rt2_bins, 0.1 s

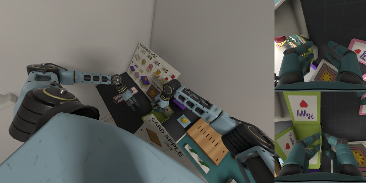R 388 51 75, -19 10 -98, 47 88 0, 0, tips 19 -4 130, 19 8 130, -19 7 131, -19 -4 131. L 325 188 72, -12 -67 -74, 38 65 -65, 37, tips 19 27 130, 19 -26 131, -19 -26 131, -19 26 130. Base. Camera 113 38 664, 46 28 -84, 52 -86 0

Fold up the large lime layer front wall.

0 128 128 128 128 128 128 255 128 128 128 128 128 128 128 128 128 128 128 128 117 116 126 114 131 128 166 128 128 128 128 128 128 128 128 128 128 128 128 128 128 128
